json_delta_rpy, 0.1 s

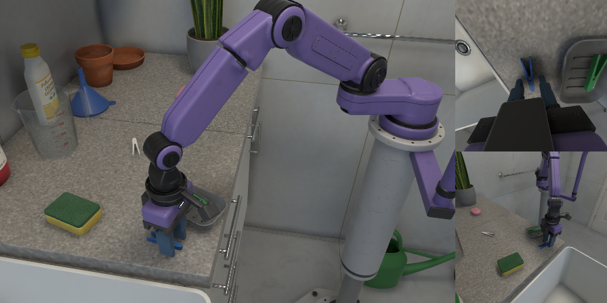R 460 361 16, 0 0 -100, -22 -97 0, 34. Camera 276 827 611, 13 -78 -61, -98 -18 1

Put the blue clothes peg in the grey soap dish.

{"arm": {"grip": 0.00}}
